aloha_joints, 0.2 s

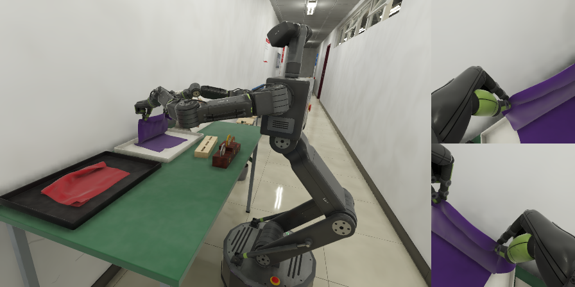R joints 74 16 -68 66 39 -46 44, 715 -14 943, 33 23 -92, 90 20 38, 0, tips 16 38 124, 16 52 126, 6 45 63, -10 43 56, -22 42 51. L joints 76 31 -71 70 44 -46 46, 725 157 937, 33 -16 -93, -94 5 -34, 0, tips 15 -39 126, 16 -53 126, 6 -45 63, -10 -43 56, -22 -42 51. Torso joints 358. Base. Camera -123 1083 1235, 39 -86 -33, -90 -43 6
[1.320, 0.540, -1.232, 1.228, 0.768, -0.800, 0.794, 0.00, 0.015, -0.039, 0.126, 0.016, -0.053, 0.126, 0.006, -0.045, 0.063, -0.010, -0.043, 0.056, -0.022, -0.042, 0.051, 1.298, 0.278, -1.180, 1.156, 0.675, -0.811, 0.768, 0.00, 0.016, 0.038, 0.124, 0.016, 0.052, 0.126, 0.006, 0.045, 0.063, -0.010, 0.043, 0.056, -0.022, 0.042, 0.051, 0.358, 0.000, 0.000, 0.000]

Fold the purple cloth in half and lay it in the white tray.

[1.311, 0.510, -1.215, 1.169, 0.669, -0.696, 0.823, 0.00, 0.016, -0.055, 0.120, 0.019, -0.038, 0.121, 0.006, -0.045, 0.063, -0.010, -0.042, 0.056, -0.021, -0.042, 0.051, 1.302, 0.263, -1.192, 1.089, 0.612, -0.689, 0.788, 0.01, 0.016, 0.051, 0.120, 0.019, 0.039, 0.121, 0.006, 0.045, 0.063, -0.010, 0.043, 0.056, -0.021, 0.041, 0.051, 0.358, 0.000, 0.000, 0.000]
